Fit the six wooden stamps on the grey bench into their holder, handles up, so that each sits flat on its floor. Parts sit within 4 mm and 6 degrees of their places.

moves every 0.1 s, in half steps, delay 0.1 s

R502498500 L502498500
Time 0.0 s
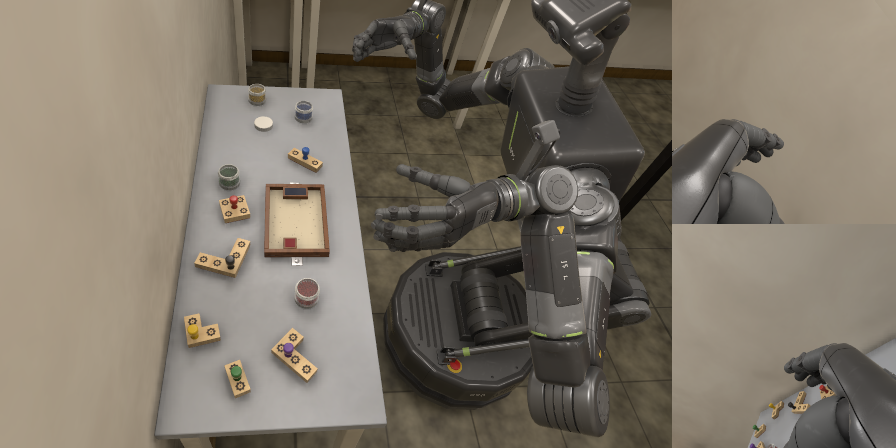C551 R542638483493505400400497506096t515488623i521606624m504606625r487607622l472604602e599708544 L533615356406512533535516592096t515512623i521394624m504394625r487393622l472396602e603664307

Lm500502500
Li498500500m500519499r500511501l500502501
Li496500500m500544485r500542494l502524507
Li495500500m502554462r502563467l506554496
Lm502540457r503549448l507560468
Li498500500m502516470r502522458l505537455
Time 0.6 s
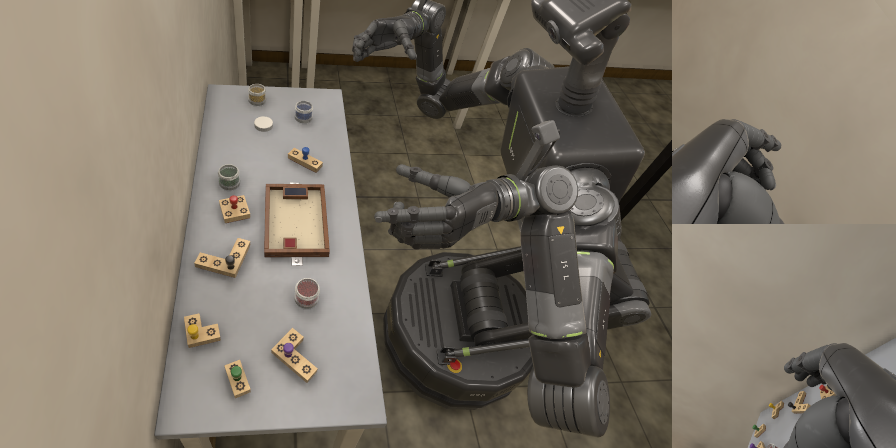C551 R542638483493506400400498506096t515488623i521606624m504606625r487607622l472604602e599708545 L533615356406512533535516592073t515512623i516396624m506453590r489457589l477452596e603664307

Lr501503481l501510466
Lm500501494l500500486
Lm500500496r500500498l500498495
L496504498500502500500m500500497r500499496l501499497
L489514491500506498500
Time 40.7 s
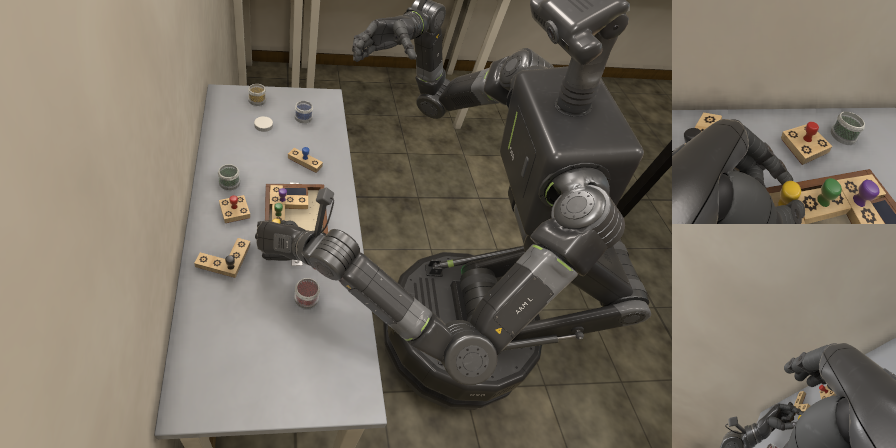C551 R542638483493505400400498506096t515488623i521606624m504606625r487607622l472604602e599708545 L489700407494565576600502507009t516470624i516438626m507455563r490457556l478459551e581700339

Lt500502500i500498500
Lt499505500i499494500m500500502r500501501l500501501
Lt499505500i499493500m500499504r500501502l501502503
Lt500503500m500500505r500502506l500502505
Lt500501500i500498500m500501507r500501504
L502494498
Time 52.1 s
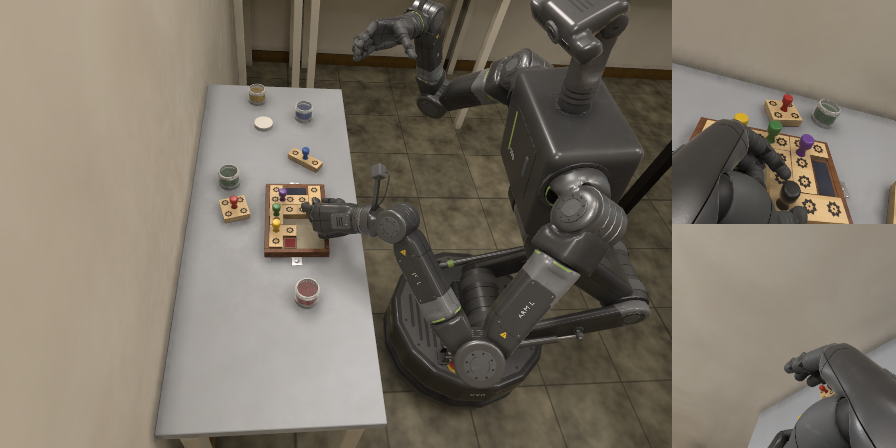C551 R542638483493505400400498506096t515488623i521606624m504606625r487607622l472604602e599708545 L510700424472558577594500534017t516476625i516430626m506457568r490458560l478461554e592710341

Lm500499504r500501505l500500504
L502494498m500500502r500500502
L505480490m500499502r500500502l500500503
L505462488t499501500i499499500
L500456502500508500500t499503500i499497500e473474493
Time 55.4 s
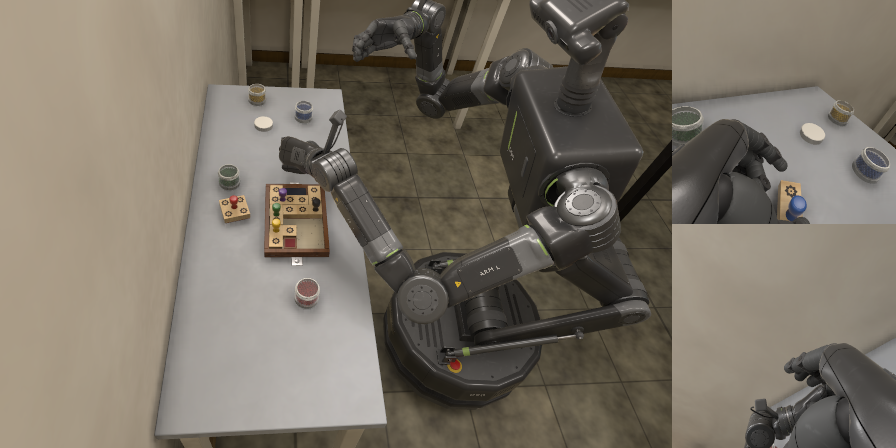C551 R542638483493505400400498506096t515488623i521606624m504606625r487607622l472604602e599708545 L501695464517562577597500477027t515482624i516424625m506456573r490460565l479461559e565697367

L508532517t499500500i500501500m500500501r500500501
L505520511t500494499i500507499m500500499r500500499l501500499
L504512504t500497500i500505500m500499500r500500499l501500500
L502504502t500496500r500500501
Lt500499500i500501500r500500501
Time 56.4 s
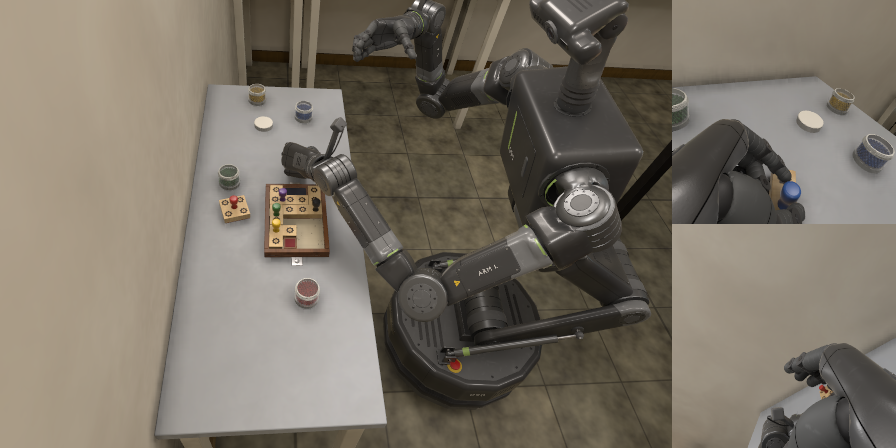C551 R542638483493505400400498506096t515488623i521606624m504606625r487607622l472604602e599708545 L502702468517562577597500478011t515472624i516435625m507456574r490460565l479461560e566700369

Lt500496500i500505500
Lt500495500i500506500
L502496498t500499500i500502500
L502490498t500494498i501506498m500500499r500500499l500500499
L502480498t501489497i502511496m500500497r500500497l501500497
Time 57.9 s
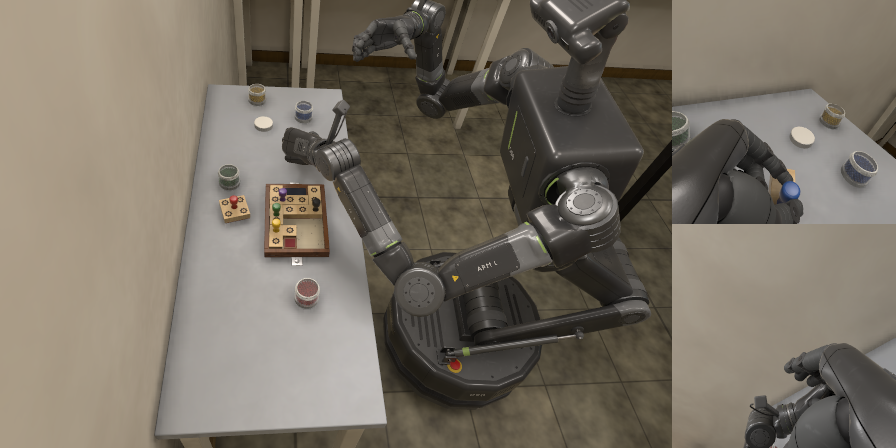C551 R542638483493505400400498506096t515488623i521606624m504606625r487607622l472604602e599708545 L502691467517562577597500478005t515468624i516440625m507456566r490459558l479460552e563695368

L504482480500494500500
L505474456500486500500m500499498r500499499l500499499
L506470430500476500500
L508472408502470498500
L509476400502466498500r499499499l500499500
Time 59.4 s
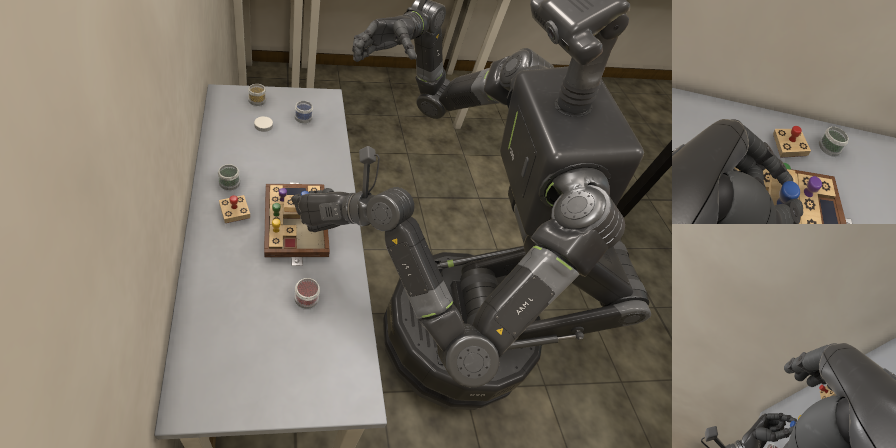C551 R543638483493506400400498506096t515488623i521606624m504606625r487607622l472604602e599708545 L503690416471561574593498538006t515468624i516440625m507455563r489457556l478458551e585701337

L502520498
L502508500
hold
hold
hold
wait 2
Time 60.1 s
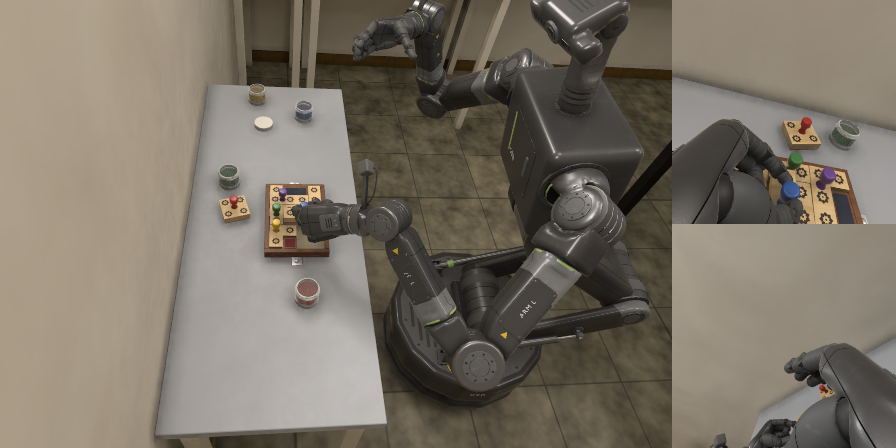C551 R542638483493505400400498506096t515488623i521606624m504606625r487607622l472604602e599708545 L503694415471561574592498538006t515468624i516440625m507455563r489457556l478458551e586702337

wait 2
L502500502500498500500
L504504502498496502500
L506508503
L504510500498498502500
L502510500
L500510500
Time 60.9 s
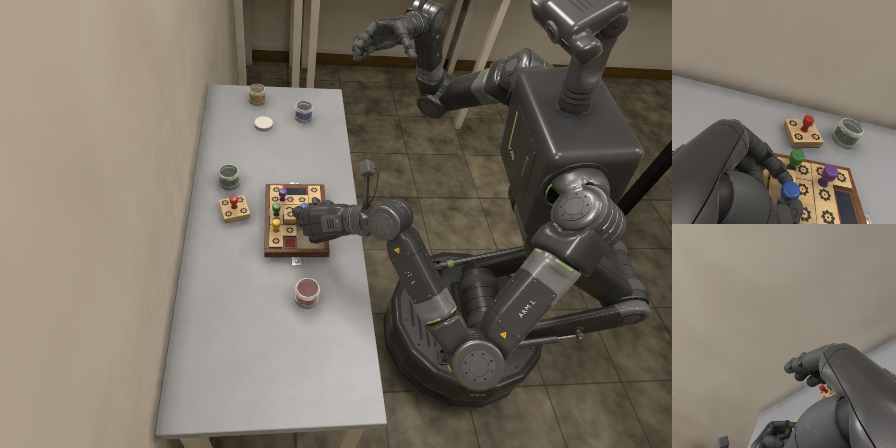C551 R542638483493505400400498506096t515488623i521606624m504606625r487607622l472604602e599708545 L504696416469562572592499540006t515468624i516440625m507455563r489457556l478458551e587704337

L498508500
L498508500
L500508500
L502508500
L502506500500498500500
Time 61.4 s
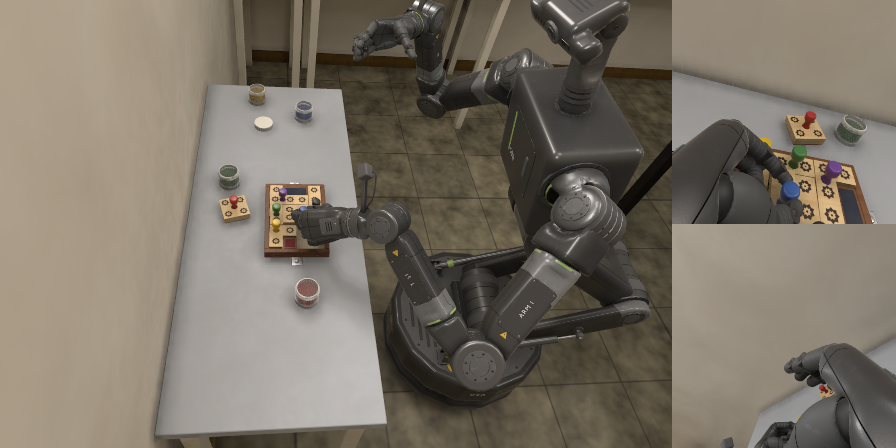C551 R542638483493505400400498506096t515488623i521606624m504606625r487607622l472604602e599708545 L503698416469562572592499540006t515468624i516440625m507455563r489457556l478458551e588705338

L504506500
L504504500
L504504500
hold
hold
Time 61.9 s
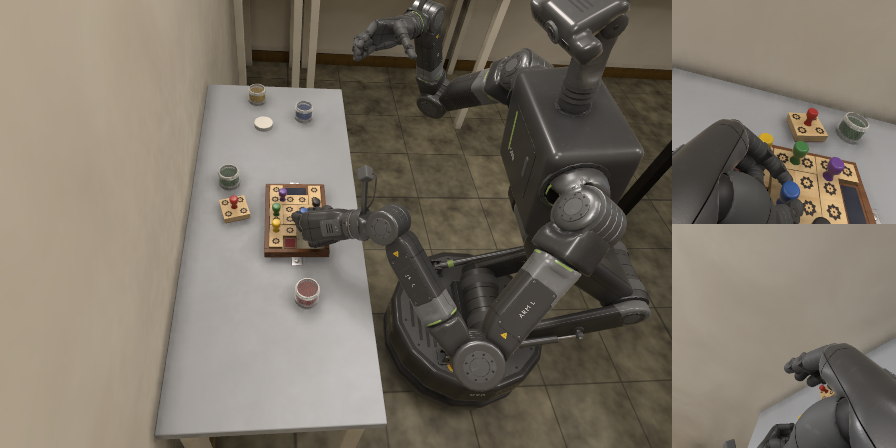C551 R542638483493505400400498506096t515488623i521606624m504606625r487607622l472604602e599708545 L504700416468562572591499541006t515468624i516440625m507455563r489457556l478458551e589706338

hold
Lt501492498i501509497
Lt500499500i500502500
Lt500501500i500499500
Lt500501500i500499500
L500500500t500502500i500498500
Lt500502500i500498500
Lt500506500i499493500m500501503r500501502l500501502
Lm500501504r500501504
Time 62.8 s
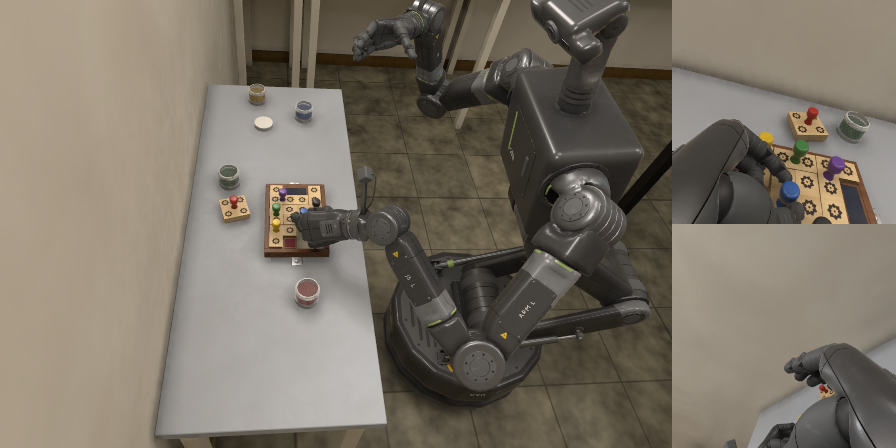C551 R542638483493505400400498506096t515488623i521606624m504606625r487607622l472604602e599708545 L503700416468562572591499541012t515472624i515435626m507455563r490458556l478458552e589706338

Lt500503500i500496500m500501507r501503505l501502505
Lr500501506l501501504
L502490496m499499504r500500504l500500503
L507472493m499500502r500499503l500500502e493484489
L497456488500502502500t500504500i500496500m500500502r500500502
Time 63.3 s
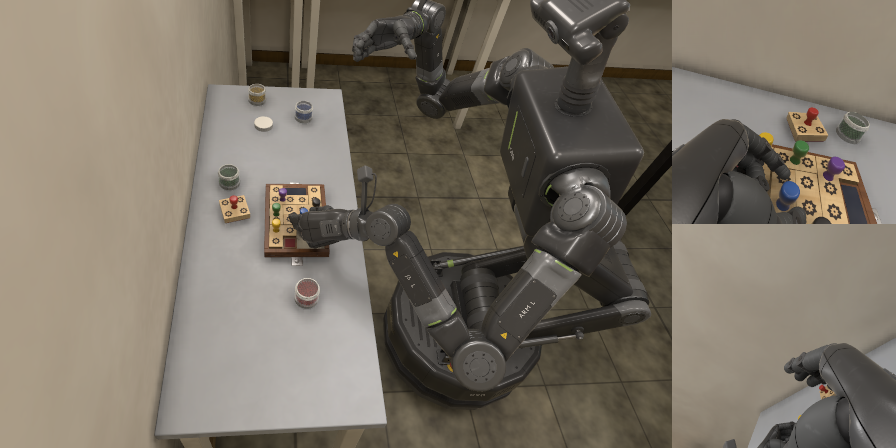C551 R542638483493505400400498506096t515488623i521606624m504606625r487607622l472604602e599708545 L504698416468562572591499541017t515476624i515431626m506456571r490459564l478460557e588705337

L475452487500508502500m500500502r500500502l501500501
L441462492500516500500m500500502l501500501
L408472498500524500500t500507500i499493500r500500501
L387480504500530500500t500510500i499490500m500501501l500501501
L379486505500532502500i500492500m500501501
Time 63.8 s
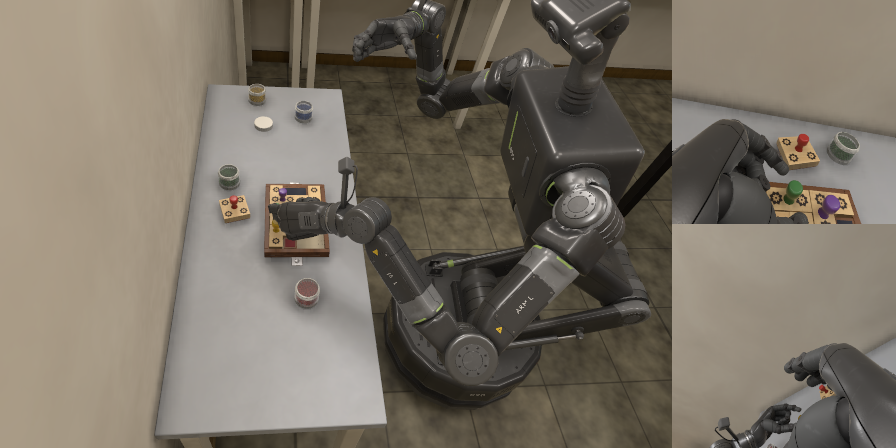C551 R542638483493505400400498506096t515488623i521606624m504606625r487607622l472604602e599708545 L489691415479562576596499527030t515484624i515422626m506456573r490460566l479460559e578696339

L383490507500532502500
L392496509500528502500
L411498508500522502500
L439502507500516502500
L467504507
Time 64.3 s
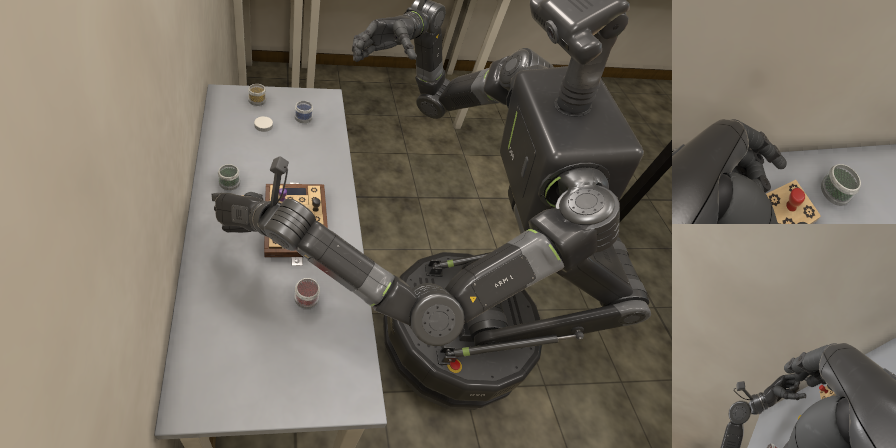C551 R542638483493505400400498506096t515488623i521606624m504606625r487607622l472604602e599708545 L465690417496562579600500505036t515489624i515418626m506457574r490460566l478461559e562685353

L487504505500504500500
hold
hold
hold
L502508504t501497500i500503500
L501518510t501494500i500504500
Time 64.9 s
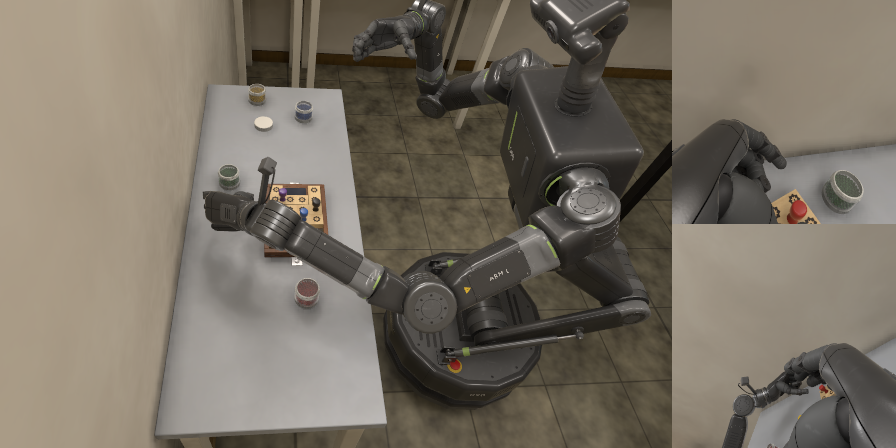C551 R542638483493505400400498506096t515488623i521606624m504606625r487607622l472604602e599708545 L464691417497562579600500504036t515489624i515418626m506457574r490460566l478461559e561684355

L502534518t500497500i500501500
L502540522t500496500i500505500
L502540522500498500500t500496500i500505500
L502532518t500494500i500506500
L501522512t500496500i500506500
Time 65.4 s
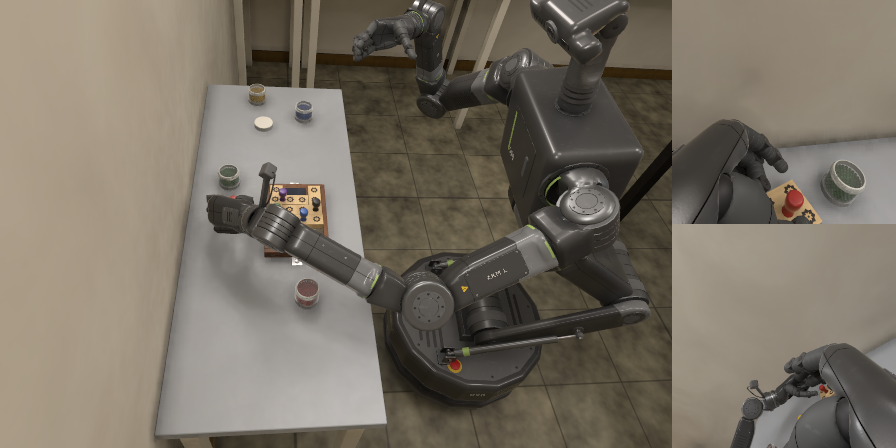C551 R542638483493505400400498506096t515488623i521606624m504606625r487607622l472604602e599708545 L463699422497562578600500504026t515482624i515425626m506457574r490460566l478461559e562688359

L501512508t500497500i500506500
L502504502t500497500
Lt500496500
Li500505499
Lt500499500i500504500
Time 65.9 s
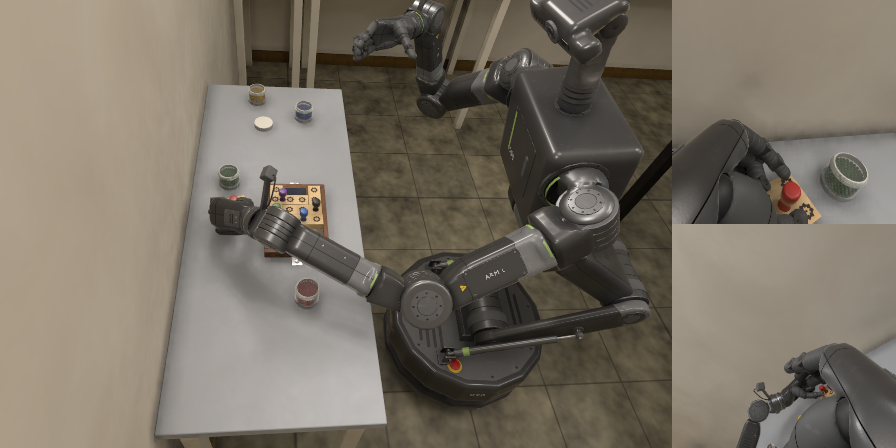C551 R542638483493505400400498506096t515488623i521606624m504606625r487607622l472604602e599708545 L463702423497562578600500504017t515476624i515431626m506457574r490460566l478461559e562689360

Lt500496500i500506500
Li500505500
Lt499495500i500506500
Lt499496500i500506500
Lt500496500i501506500
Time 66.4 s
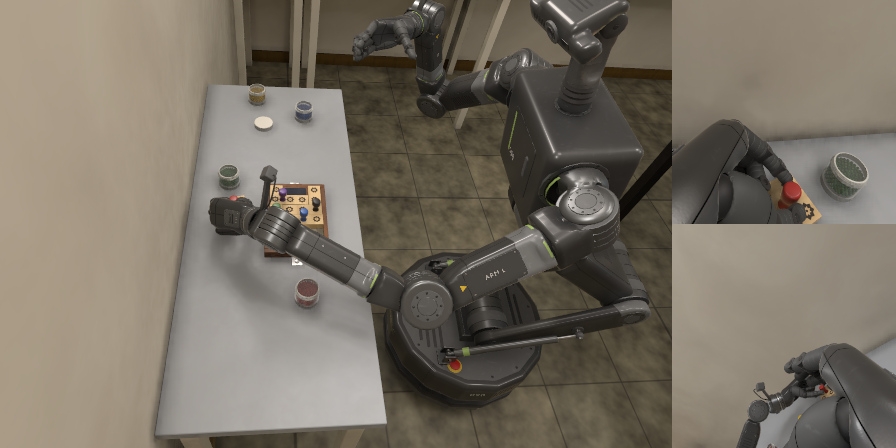C551 R542638483493505400400498506096t515488623i521606624m504606625r487607622l472604602e599708545 L463702423497562578600500504008t515471624i515439626m506457574r490460566l478461559e562689359

Lt500499500i500503499
L502490500t500493498i501508497m500500499r500500499
L502482500t501488496i502512495m500500497r500500497l501500497
L502466500t502485495i503514494
L502456498i502513495m500500497r500500497
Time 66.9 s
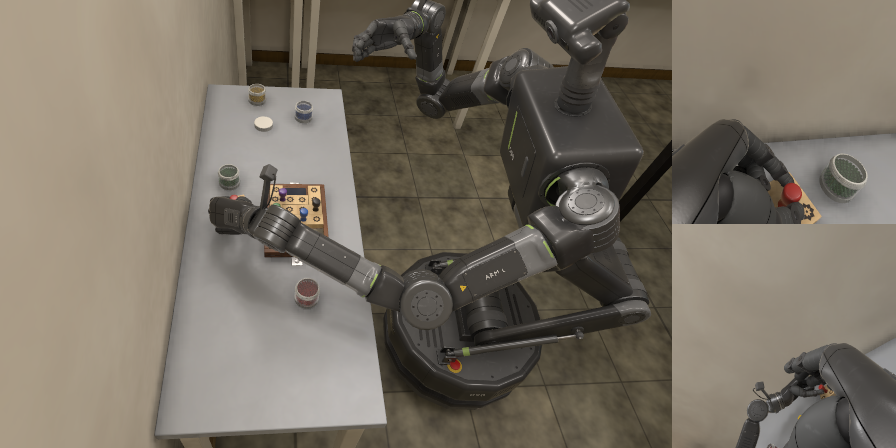C551 R542638483493505400400498506096t515488623i521606624m504606625r487607622l472604602e599708545 L463700423497562578600500504006t515471624i516442625m506457572r490460564l479461557e562688359

L502448498t502485496i502514496m500500497r500500497l501499498e491476493
L502452498m500500497l501499498e491476493
L502468498m500500497r500500497l500500498
L502486498i503515494m500500497l500500498
Lm500500497r500499497l500500498
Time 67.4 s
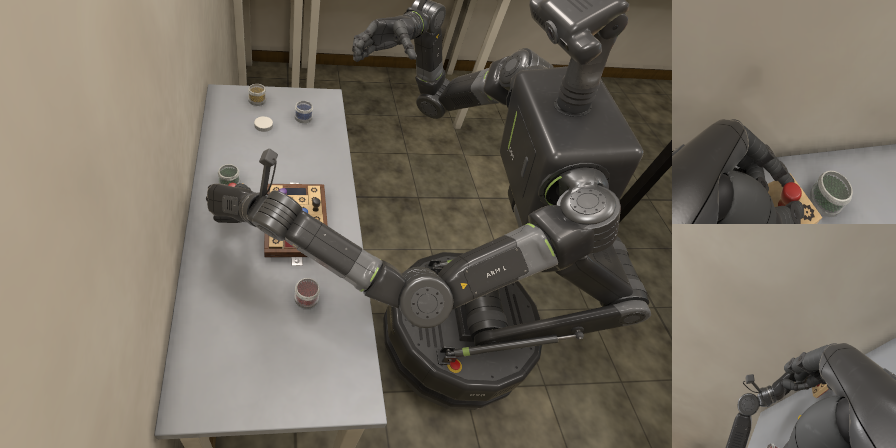C551 R542638483493505400400498506096t515488623i521606624m504606625r487607622l472604602e599708545 L463691423497562578600500504006t515470624i516442626m506457568r490460560l479460554e560684358

hold
Li501514495m500500497r500499498l500499498
L508490497
L519478492500504500500
L540468482500506500500m500499499r499499499l500499499
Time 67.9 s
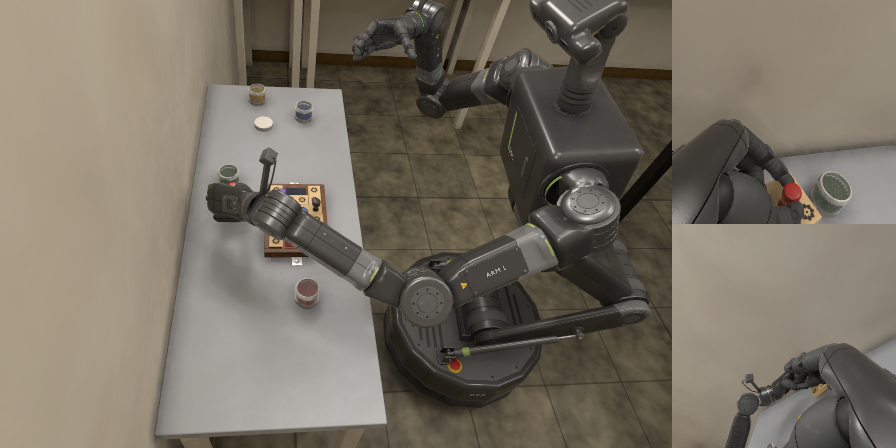C551 R542638483493505400400498506096t515488623i521606624m504606625r487607622l472604602e599708545 L464690423497562578600500504006t515470624i516442626m507456564r490459557l478459551e560684357

L568460469500512498500
L591464461500514498500
L601468455500518498500
L605480455500518498500
L605490455498518498500e556508428
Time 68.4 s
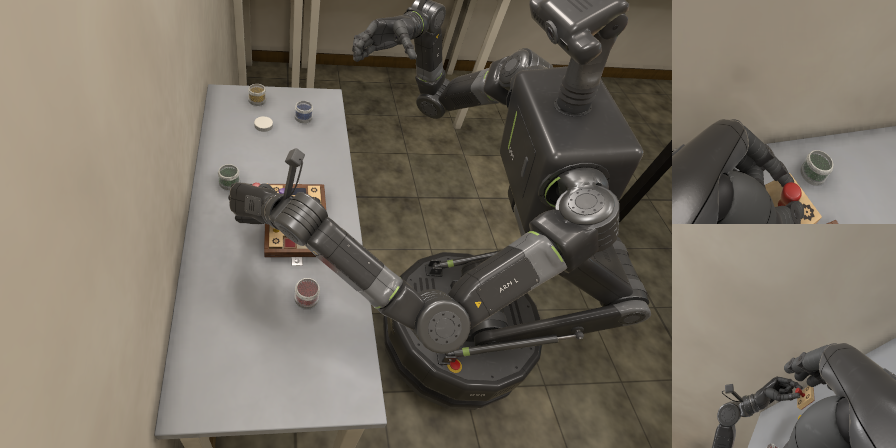C551 R543638483494505400400497506096t515488623i521606624m504606625r487607622l472604602e599708545 L482683415505562578600499495006t515470624i516442626m507455563r490458556l478458551e569687342

L605506457498518496500
L599520456498518496500
L582538465500516496500
L559548474500512498500
L536548488
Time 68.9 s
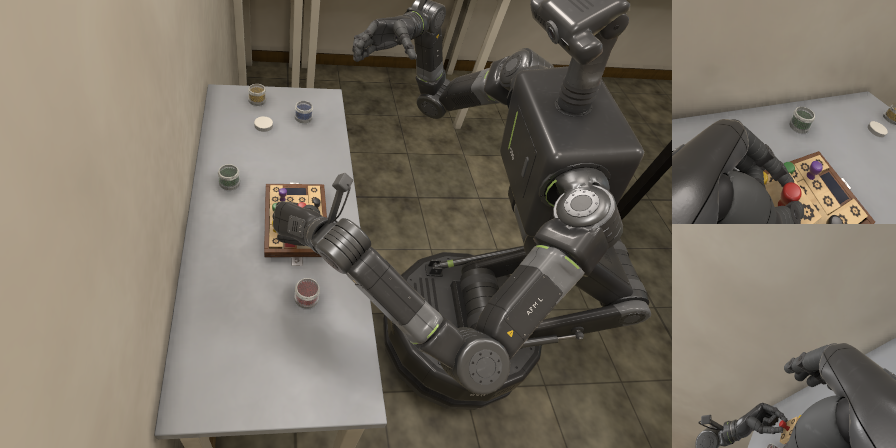C551 R543638483493506400400498506096t515488623i521606624m504606625r487607622l472604602e599708545 L504687406516563576598497482006t515470624i516442626m507455563r490458556l478458551e584690328

L517538494500504500500
L506522499
L502508500500502500500
L502500500
hold
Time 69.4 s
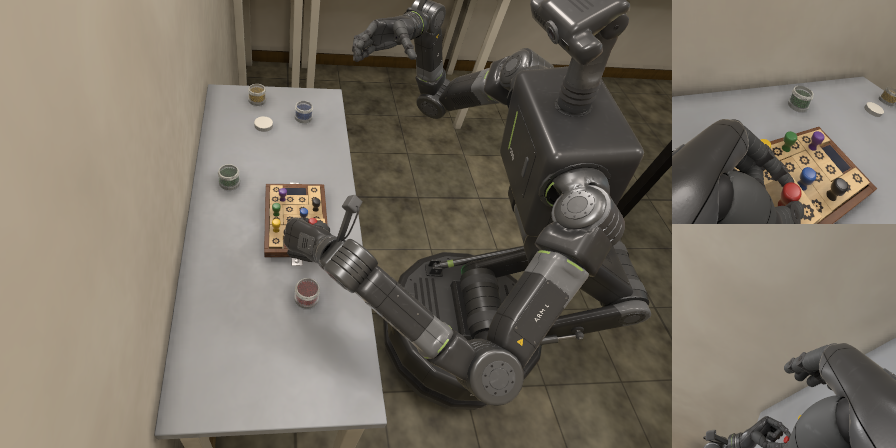C551 R542638483493506400400498506096t515488623i521606624m504606625r487607622l472604602e599708545 L507694404518563576598497480006t515470624i516442626m507455563r490458556l478458551e587693327

hold
L502500500500502502500
L502504500502504504500
L502508502503504506500
L502510500
L500510502
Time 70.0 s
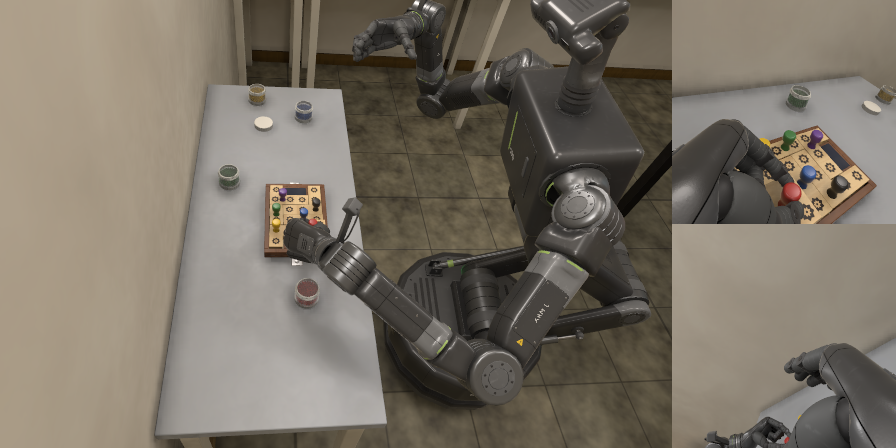C551 R542638483493506400400498506096t515488623i521606624m504606625r487607622l472604602e599708545 L508695405518562576597500477006t515470624i516442626m507455563r490458556l478458551e588694328

L498508502
L498508504
L500508502
L502508500
L502508498
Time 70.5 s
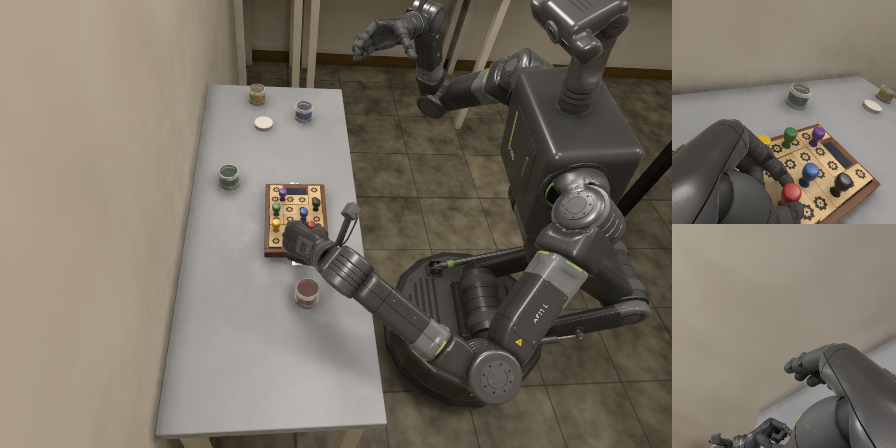C551 R542638483493506400400498506096t515488623i521606624m504606625r487607622l472604602e599708545 L507698405518562576597500477006t515470624i516442626m507455563r490458556l478458551e588695328

L502506498
L502506498
L502504500
L502502500
Lt503485496r500499500
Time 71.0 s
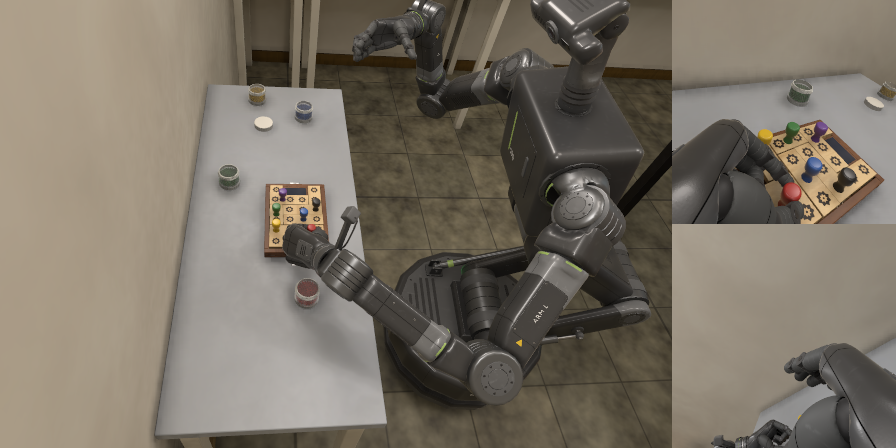C551 R542638483493506400400498506096t515488623i521606624m504606625r487607622l472604602e599708545 L507700405518562576597500477006t515470624i516442626m507455563r490458556l478458551e589696329

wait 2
Lt501492498i501507498
Lt499500500i500501500r500501500
Lt500501500i500499500
L502500500t500502500i500499500
Lt500502500i500498500
Lt500502500i500497500
Lt500506500i499490499m500500503r500500503l501502502
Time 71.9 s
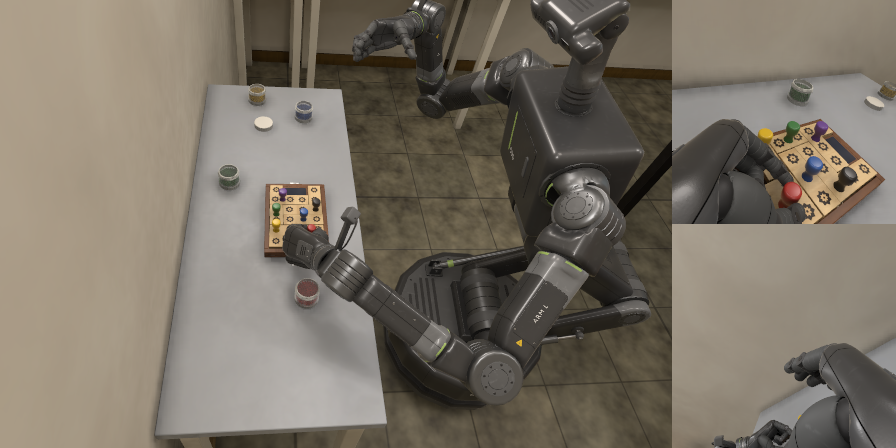C551 R542638483493506400400498506096t515488623i521606624m504606625r487607622l472604602e599708545 L507700405518562576597500477011t515473624i516439626m507455563r490458556l478458550e589696329

Lt500504500i499491499m500501504r500501504l501502505
Lt500501500i499494500m500501508r500503504l500501504
Li500499500r500501506l500501506
L500486496
L499468490m500500502
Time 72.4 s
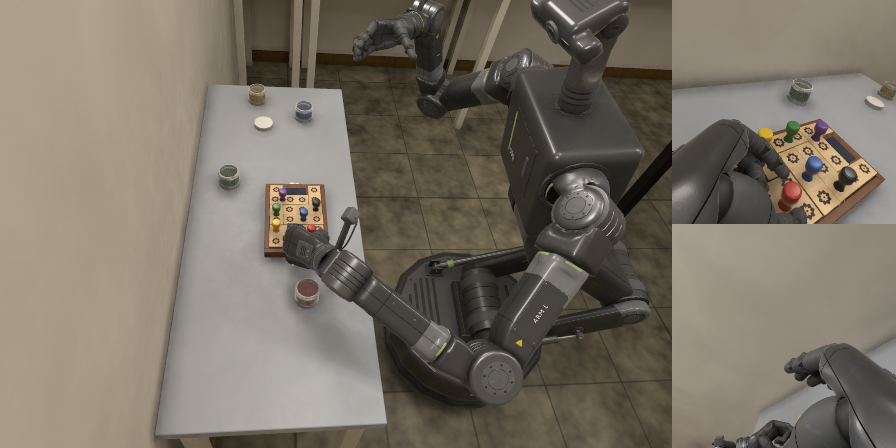C551 R542638483493506400400498506096t515488623i521606624m504606625r487607622l472604602e599708545 L507700405518562576597500477017t515476624i515430626m507457571r490460563l478461557e589696328

L500448480t500505500i500495500m500500502r500500502
L507438473t500507500i500493500m500500502l500500501
L518428464t500505500i500496500m500500502
L531416453t500507500i500493500
L538412448t500511500i500489500l501500500
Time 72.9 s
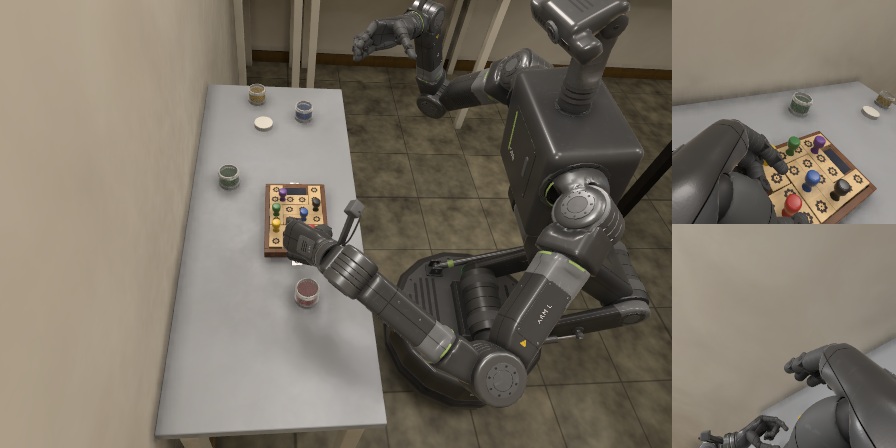C551 R542638483493505400400498506096t515488623i521606624m504606625r487607622l472604602e599708545 L509687399518562576597500477026t515482624i515425625m507457574r490460566l478461559e589689324

L540418450t500513500i500487500
L532438461
L523456472
L514474483
hold
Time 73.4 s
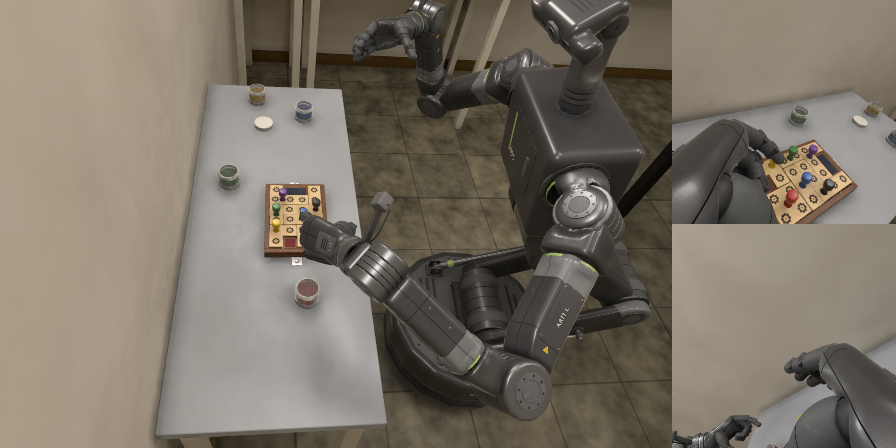C551 R543638483493506400400498506096t515488623i521606624m504606625r487607622l472604602e599708545 L516672389517562576597500478046t515495625i515411625m507457574r490460566l479461559e593683318

hold
hold
hold
hold
hold
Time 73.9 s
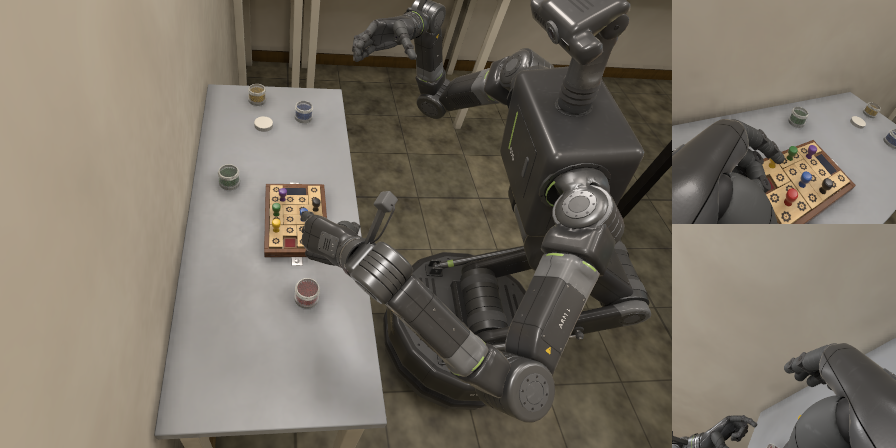C551 R542638483493506400400498506096t515488623i521606624m504606625r487607622l472604602e599708545 L516671388518562576597500477047t515496624i515411625m507457574r490460566l479461559e593683318

hold
hold
hold
hold
hold
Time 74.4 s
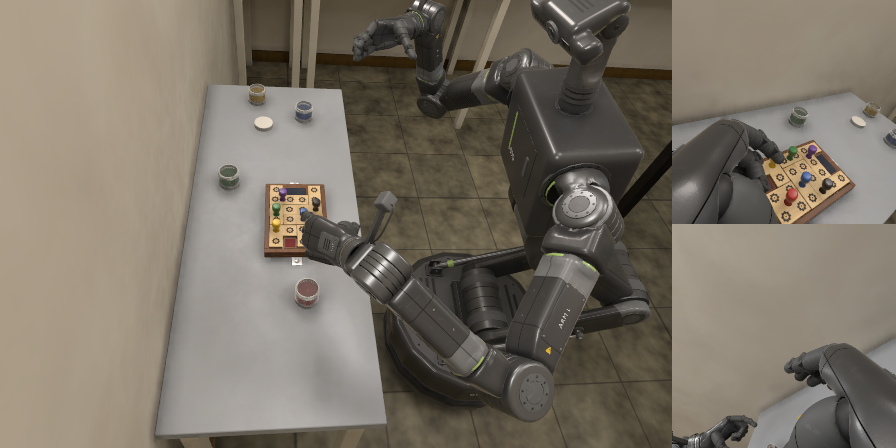C551 R542638483493506400400498506096t515488623i521606624m504606625r487607622l472604602e599708545 L516671388518562576597500477047t515496624i515411625m507457574r490460566l479461559e593683318

done
